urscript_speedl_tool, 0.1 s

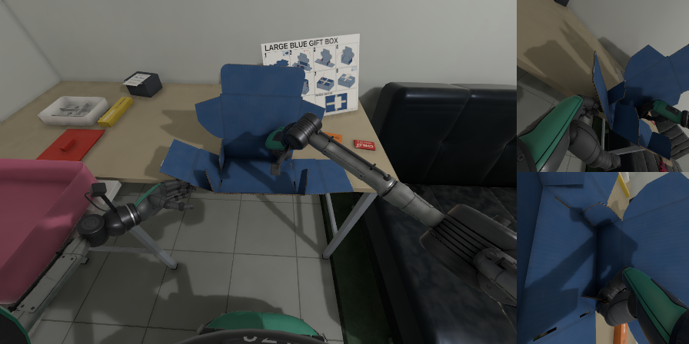R 78 473 469, 34 90 26, -75 9 65, 0, tips 14 38 123, 20 50 125, 3 51 124, -12 52 120, -30 42 106. L -191 471 324, 98 17 14, 18 -26 -95, 83, tips 15 3 124, 21 -95 125, 4 -96 125, -13 -97 121, -28 -97 106. Base. Head 3 45. Camera 1332, 0 76 65, 100 0 0

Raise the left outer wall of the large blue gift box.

speedl(in_tool([0.000, 0.000, 0.000, 0.00, 0.00, 0.00]), a=5) # right
rq_move(255) # right
set_thumb([0.000, 0.000, 0.000]) # right
set_index([0.000, 0.000, 0.000]) # right
set_middle([0.000, 0.000, 0.000]) # right
set_ring([0.000, 0.000, 0.000]) # right
set_little([0.000, 0.000, 0.000]) # right
speedl(in_tool([0.045, 0.010, 0.002, 0.43, -0.11, 0.92]), a=5) # left
rq_move(33) # left
set_thumb([0.000, 0.000, 0.000]) # left
set_index([0.000, 0.000, 0.000]) # left
set_middle([0.000, 0.000, 0.000]) # left
set_ring([0.000, 0.000, 0.000]) # left
set_little([0.000, 0.000, 0.000]) # left
set_base([0.000, 0.000, 0.00])
set_head([0.00, 0.00])
